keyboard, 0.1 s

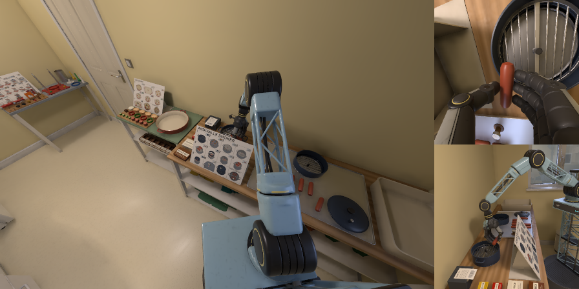R 155 808 816, -13 98 -17, 63 22 75, 24, tips 0 -24 175, 30 23 178, 0 23 178, -30 23 178. Base. Camera 933, 0 74 67, 100 0 0

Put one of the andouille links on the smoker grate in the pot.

> a14 w10 q2 x15
